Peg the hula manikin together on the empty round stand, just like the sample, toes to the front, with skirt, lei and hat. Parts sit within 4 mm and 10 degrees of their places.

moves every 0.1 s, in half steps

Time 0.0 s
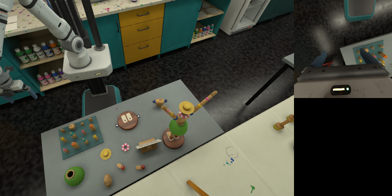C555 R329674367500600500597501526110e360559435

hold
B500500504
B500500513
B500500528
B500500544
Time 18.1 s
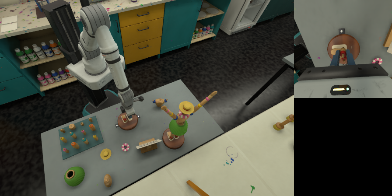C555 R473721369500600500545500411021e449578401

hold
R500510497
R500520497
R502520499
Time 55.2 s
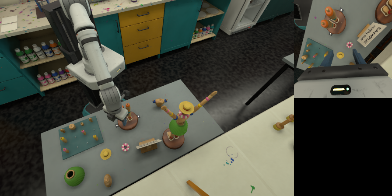C555 R465679339501600501588500453062e431568404

R479552395497454500500
R477556396497456500500
R478558398500458500500
R480560399500460500500
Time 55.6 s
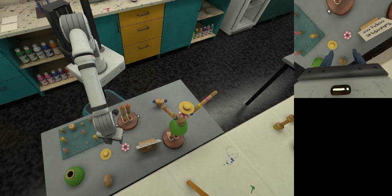C555 R459691313500600501599500490062e432582386

R480562399497462500500
R478562400497464500500
R477560399497466500500
R476560397497470500500
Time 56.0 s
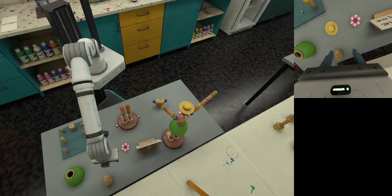C555 R455703294500600501599500514062e432602370

R477552409498476501500
R478540426498484501500
R486526450499490498500
R493512478
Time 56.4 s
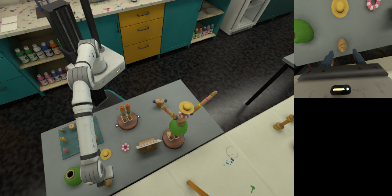C555 R450713275500600501595500531062e430623360

hold
hold
R500498500498500501500
hold
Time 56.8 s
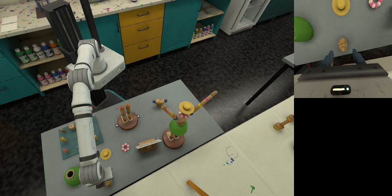C555 R449713275500600500595500531062e430623360

hold
R500524500502500499505
R498548501
R498558501
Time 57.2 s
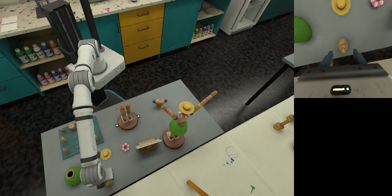C555 R449719275500600501595499531067e430627359

R498550501499500498500
R500546500
R500546500
R501540502
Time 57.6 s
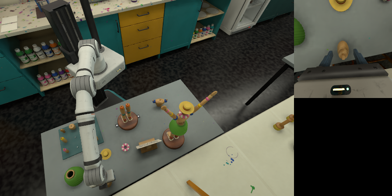C555 R449729275501600500595499531067e430633358

R500532500
R500518500
hold
hold
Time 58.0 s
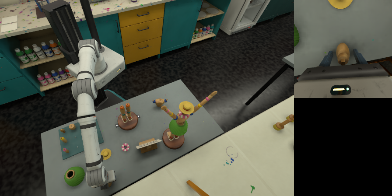C555 R449734275501600500595499531067e430636357

hold
R499500498500500500460
R500500500500500500460
R500498500500500500460
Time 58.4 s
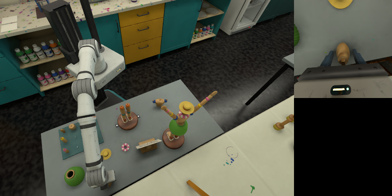C555 R449734275501600500595499531058e430636357

R500498500500500500460
R500500500500500500460
R498500501500500500460
R500498503500502500500
